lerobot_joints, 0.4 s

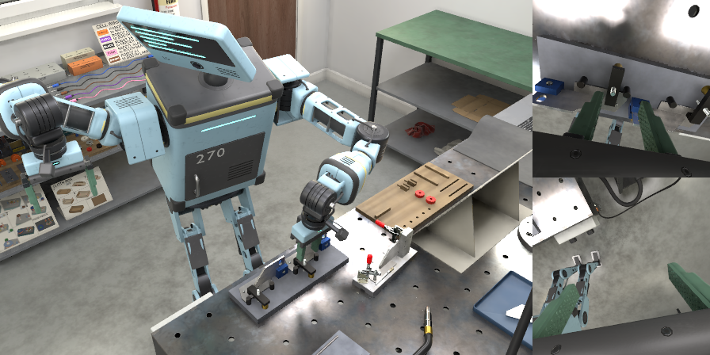R joints 26 122 12 98 126 -103 14, 337 -482 425, 0 0 -100, 0 -100 0, 110. L joints 100 20 -84 88 90 -94 79, 478 63 119, -14 -3 -99, 21 -98 0, 44. Torso joints 471. Base. Camera 1329 -505 1125, -71 37 -59, 48 88 -2
{"right_j1.pos": 25.5, "right_j2.pos": 122.3, "right_j3.pos": 12.4, "right_j4.pos": 98.2, "right_j5.pos": 125.9, "right_j6.pos": -103.2, "right_j7.pos": 14.0, "right_grip.pos": 100, "left_j1.pos": 99.5, "left_j2.pos": 20.4, "left_j3.pos": -84.2, "left_j4.pos": 88.0, "left_j5.pos": 89.9, "left_j6.pos": -93.9, "left_j7.pos": 79.4, "left_grip.pos": 40, "t1.pos": 470.6, "forward.pos": 0.0, "left.pos": 0.0, "turn_left.pos": 0.0}

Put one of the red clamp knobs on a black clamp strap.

{"right_j1.pos": 25.8, "right_j2.pos": 122.4, "right_j3.pos": 12.5, "right_j4.pos": 98.2, "right_j5.pos": 125.9, "right_j6.pos": -103.4, "right_j7.pos": 14.0, "right_grip.pos": 100, "left_j1.pos": 100.3, "left_j2.pos": 36.8, "left_j3.pos": -84.3, "left_j4.pos": 100.2, "left_j5.pos": 90.7, "left_j6.pos": -94.0, "left_j7.pos": 75.5, "left_grip.pos": 40, "t1.pos": 469.5, "forward.pos": 0.0, "left.pos": 0.0, "turn_left.pos": 0.0}
